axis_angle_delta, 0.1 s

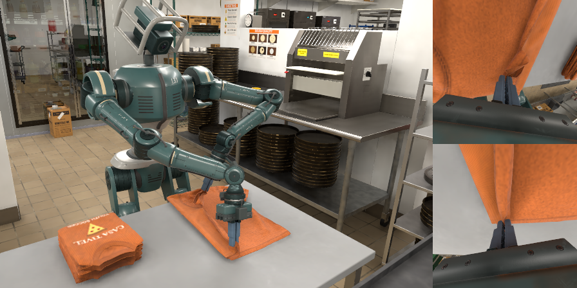R 597 15 40, 28 -18 -94, -1 98 -19, 4. L 271 115 67, 0 -45 -89, 0 -89 45, 3. Base. Camera 1329 -556 675, -78 53 -32, 56 83 2

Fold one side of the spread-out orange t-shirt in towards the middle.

right position: 0.1 0.4 -0.9; rotation: -1.00 -0.07 0.00 1.0; gripper: 0.6
left position: 0.0 1.0 -2.7; rotation: -1.00 -0.07 0.00 2.0; gripper: 0.6
base: 0.0 0.0 0.0
